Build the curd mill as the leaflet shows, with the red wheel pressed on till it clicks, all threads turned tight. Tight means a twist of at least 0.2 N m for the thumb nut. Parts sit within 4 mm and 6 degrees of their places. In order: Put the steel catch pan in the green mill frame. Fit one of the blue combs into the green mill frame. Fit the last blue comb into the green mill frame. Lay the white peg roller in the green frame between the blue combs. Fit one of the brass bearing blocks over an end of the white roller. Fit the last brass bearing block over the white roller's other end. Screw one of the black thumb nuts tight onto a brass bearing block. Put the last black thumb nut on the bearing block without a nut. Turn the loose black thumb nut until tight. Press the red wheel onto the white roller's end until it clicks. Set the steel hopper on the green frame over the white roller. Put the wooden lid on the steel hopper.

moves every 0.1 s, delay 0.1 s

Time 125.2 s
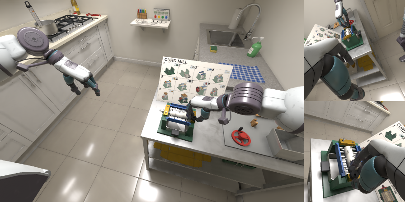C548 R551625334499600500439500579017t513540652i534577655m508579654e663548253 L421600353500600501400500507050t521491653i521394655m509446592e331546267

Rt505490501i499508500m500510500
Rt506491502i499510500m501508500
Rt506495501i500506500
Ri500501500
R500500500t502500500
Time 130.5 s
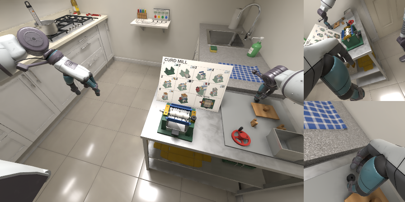C548 R683652394500600500593500538034t521531653i533585654m509585654e651560274 L421600353500600501400500507050t521491653i521394655m509446592e331546267

R500513500
R500508500
hold
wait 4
R501500499
hold
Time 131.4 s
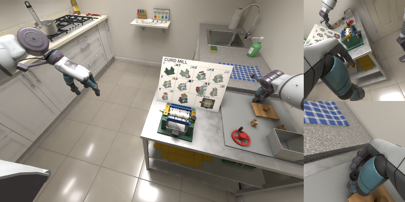C548 R683655394501600501593499538034t521531653i533585654m509585654e651562274 L421600353500600501400500507050t521491653i521394655m509446592e331546267

hold
hold
Rt500502500i500497500m500497500
Rt500504500i500496500m500495500
Ri500496500m500495500
Rt500503500i500496500m500495500
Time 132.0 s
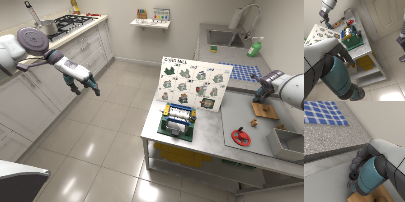C548 R683655393501600501593499538027t522534653i533582654m509581654e651562274 L421600353500600501400500507050t521491653i521394655m509446592e331546267

Rt500503500i500496500m500495500
Rt500503500i500496500m500495500
Rt500503500i500496500m500495500
Rt500504500i500496500m500495500
Rt500499500i500495500m500500499
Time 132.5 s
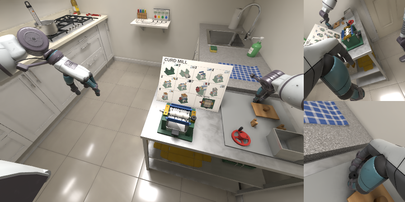C548 R683655393501600501593499538018t522537653i533576655m509574655e651562274 L421600353500600501400500507050t521491653i521394655m509446592e331546267

R500500500t500505498i500498499m500498498
Rt501512497i499497499m499495498
Ri499497498
R500493500
R500482500i499494498m500494498
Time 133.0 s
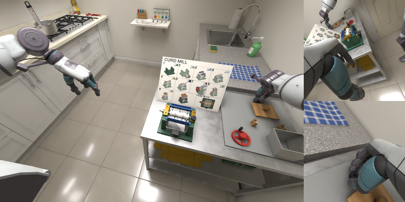C548 R683655393501600500593499538015t522539653i533576654m508574655e651561273 L421600353500600501400500507050t521491653i521394655m509446592e331546267

R497468499e507483494
R491457497499499500500e509478490
R479456494499497500500t500511497e511479486
R465465490500495500500t500513496m500494497e511484483
R455476487500494500500t500514496i499493498m500493497e510489483
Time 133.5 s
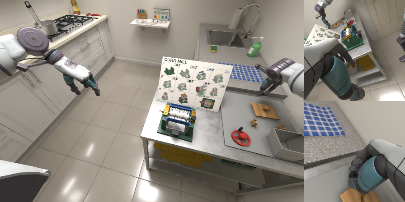C548 R677636391501600501591499541015t522538653i533575654m509573654e655553269 L421600353500600501400500507050t521491653i521394655m509446592e331546267

R449483486499494501500t500515496e507492486
R446490485499493501500e505495490
R446490485499493501500e504496491
R446491485499493501500e503497495
R446491485499493501500e502497498
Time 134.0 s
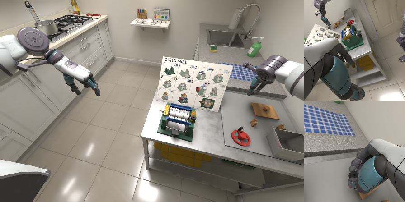C548 R646627383501600501585498553015t522539653i533575654m509573654e660549261 L421600353500600501400500507050t521491653i521394655m509446592e331546267

R446492484499493501500e500497500
R446490485499493501500e499497502
R446490485499493501500e498497505
R445493484499493501500e497499508
R446490486499493500500e496499510
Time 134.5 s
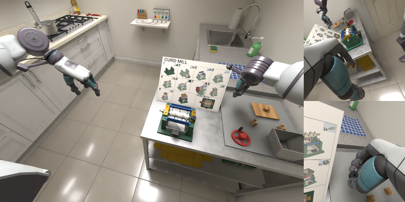C548 R617622374501600501578499563015t522539653i533575654m509573654e659547262 L421600353500600501400500507050t521491653i521394655m509446592e331546267

R446489486499493500500e494499513
R445491485499493501500e493499515
R446492485499492501500e492499517
R446492485499492501500e490500519
R446492485499492500500e489500521
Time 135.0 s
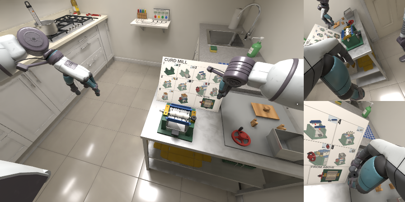C548 R588617366501600501568499573015t522539653i533575654m509573654e655547270 L421600353500600501400500507050t521491653i521394655m509446592e331546267

R446492485499491500500t499514496e487499522
R446495484499490501500e486501523
R446495484499489501500e485501524
R446497483499488500500e483502526
R446497484500487500500e481501526
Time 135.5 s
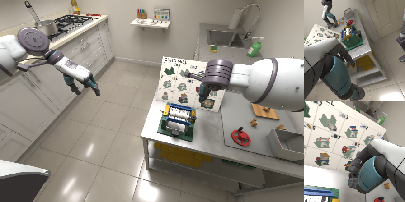C548 R559614357501600500553499585015t522539653i533575654m509573654e647548283 L421600353500600501400500507050t521491653i521394655m509446592e331546267

R447500483500486501500e480503526
R447502483499485501500e479504526
R447503483499485501500e477505526
R448502484500484500500e475504525
R449507483500484500500e475506525
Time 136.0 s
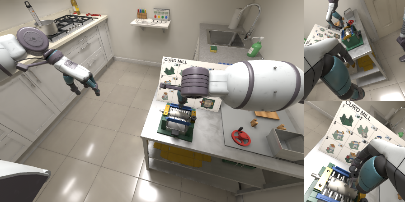C548 R533614349501600500530499595015t522539653i533575654m509573654e638549295 L421600353500600501400500507050t521491653i521394655m509446592e331546267

R458510486499487501500e478508521
R473513491499492501500e486509513
R487511495500496501500
R496506498
hold
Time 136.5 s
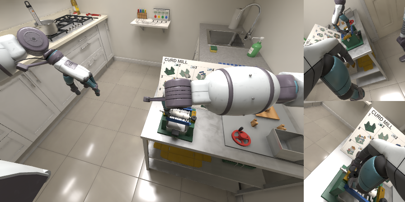C548 R517620343501600500513500599015t522539653i533575654m509573654e627553304 L421600353500600501400500507050t521491653i521394655m509446592e331546267

hold
hold
hold
hold
R499499501
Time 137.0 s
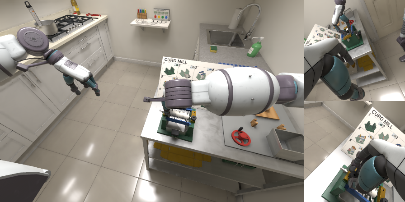C548 R517620344500600500514500599015t522539653i533575654m509573654e628553304 L421600353500600501400500507050t521491653i521394655m509446592e331546267

hold
R500500500
hold
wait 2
R500501502501500500500
R501502503502500500500
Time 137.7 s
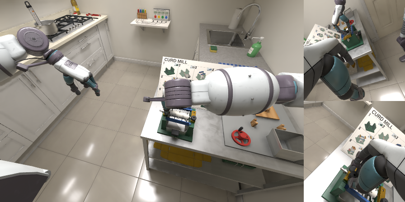C548 R517620344500600501514499599015t522539653i533575654m509573654e627553304 L421600353500600501400500507050t521491653i521394655m509446592e331546267

R501502503502502499500
R500503501501505499500
R499504500500506500500
R500504500500507500500
R500504500500507500500
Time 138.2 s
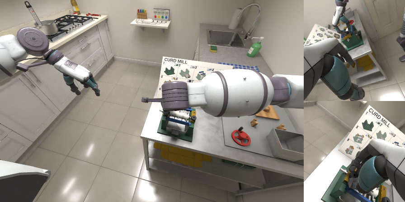C548 R517622345501600502522498598015t522539653i533575654m509573654e625556306 L421600353500600501400500507050t521491653i521394655m509446592e331546267

R500504500500507500500
R500504500500507500500t498514496
R500504500500507499500
R500504500500507499500e491503506
R500504500500507500500e492502505
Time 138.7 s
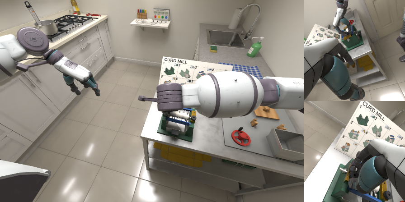C548 R517624345502600502535498594015t521539653i534575654m509573655e621559308 L421600353500600501400500507050t521491653i521394655m509446592e331546267

hold
R500499500500498500500
hold
hold
hold
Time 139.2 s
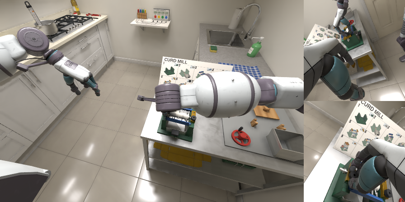C548 R517624345501600502536498593015t520539653i534575654m509573654e620559308 L421600353500600501400500507050t521491653i521394655m509446592e331546267

hold
Rt501514496
R501500500500499500500t501509498i499496499m500495498
Rt500501500i500499500m500499500
R500499500t499500500i500501500m500501500
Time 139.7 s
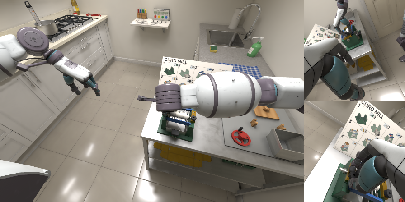C548 R517624345501600502535497594017t521538653i534576655m509574655e621558308 L421600353500600501400500507050t521491653i521394655m509446592e331546267

Rt499500500
R500500500t499500500i500501500m500501500
Rt499499500i500501500m500501500
Rt499496500i500504500m500504500
Rt500492499i500509499m500512499
Ri500508500
Rt501496500m500507500
Rt501499501
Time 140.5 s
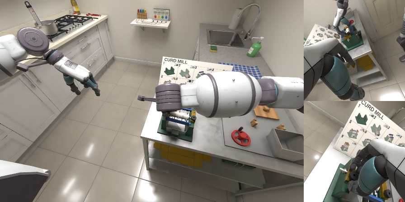C548 R517624345501600502535498594036t520530653i534586654m509586654e621558308 L421600353500600501400500507050t521491653i521394655m509446592e331546267

hold
hold
Rt500501500m500499500
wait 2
R500500500501500500500
R500498502504500499500
R498497506506500499500
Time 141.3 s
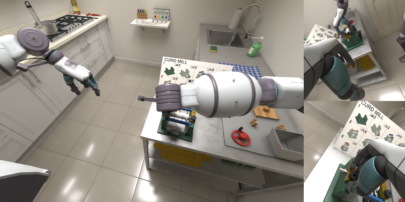C548 R517624345501600503535497594036t521530653i534586655m509586654e621558308 L421600353500600501400500507050t521491653i521394655m509446592e331546267

R492497513509499498500
R490498519509498497500
R496499523506497497500
R507500522503497498500t501505499
R518500515502497500500e517492489
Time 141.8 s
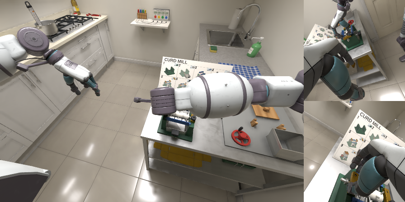C548 R515622354505599516531483594039t522526654i534586655m509586654e618558311 L421600353500600501400500507050t521491653i521394655m509446592e332546267

R523500505t499505499e523491485
R523500492500497500500t496503499
R516501483500497500500t495499500
R505501477500497500500
R493501479500497500500t498495501
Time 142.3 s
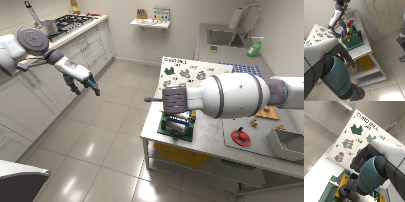C548 R523622354504598517527482595030t522535652i534586655m509586654e626555304 L421600353500600501400500507050t521491653i521394655m509446592e331546267

R482500486500497500500t500494501e489502509
R477500495500497500500e482501514
R477500506499497500500t504497501e482500514
R483501516499498500500t505500500e486499511
R493500522500498500500t506503500e495497504
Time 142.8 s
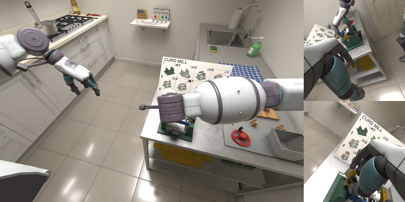C548 R515622349503598517521483596041t518525654i534586655m509586654e620556309 L421600353500600501400500507050t521491653i521394655m509446592e331546268

R505500523500497500500t504505499e506495496
R516500517t501507499e516494489
R522501507500498501500e521495484
R522500495501497500500t496503500e524495481
R518500485501497500500t495499501e521497483
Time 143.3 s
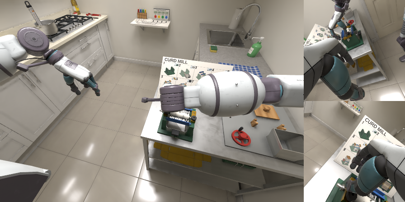C548 R519622357503598517518483597032t526534652i534586655m509586654e627554304 L421600353500600501400500507050t521491653i521394655m509446592e331546267

R508501478500497500500t494495501
R496502478499497500500t496493501
R484501483500497500500t498491501
R477500492500497500500t501492501
R476500504500497500500e482500516
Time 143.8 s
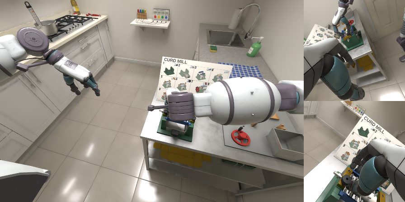C548 R520623348502598518513482598034t517531653i534586655m509586654e629555302 L421600353500600501400500507050t521491653i521394655m509446592e331546267

R481500514500497500500t505499501e485496513
R491500521500498500500t504502500e493495506
R503499522500498500500t503505500e503495498
R514500518500497500500t501505499e513495490
R521501510500497500500t499505499e520495484
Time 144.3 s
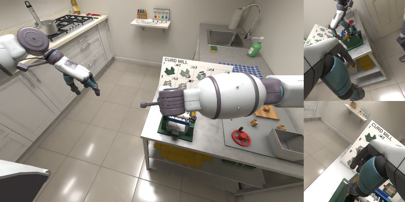C548 R514623355501598518508482598040t526526654i534586655m509586654e626554306 L421600353500600501400500507050t521491653i521394655m509446592e332546267

R524501498500497501500t494504499e524495480
R520501487500497501500t493500500
R511502478500497500500t493497501
R499500477500497500500t496493501
R487501481500497500500t499492501
